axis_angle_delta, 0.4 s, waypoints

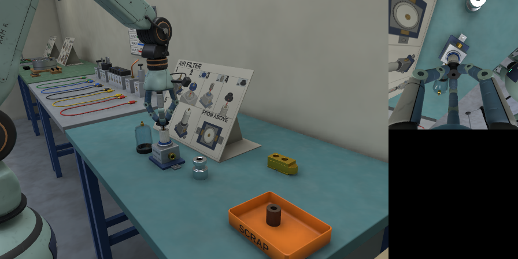R 416 98 146, 0 0 -100, -100 -3 0, 20, tips 0 -17 146, 16 9 146, -16 10 146. Base. Camera 19 -712 439, 50 79 -35, 83 -55 -6

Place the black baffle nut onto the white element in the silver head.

position: 0.1 0.0 -0.8; gripper: 0.5; thumb: 0.0 1.4 -0.7; index: -1.9 -1.0 -1.1; middle: 1.7 -1.0 -1.0
base: 0.0 0.0 0.0
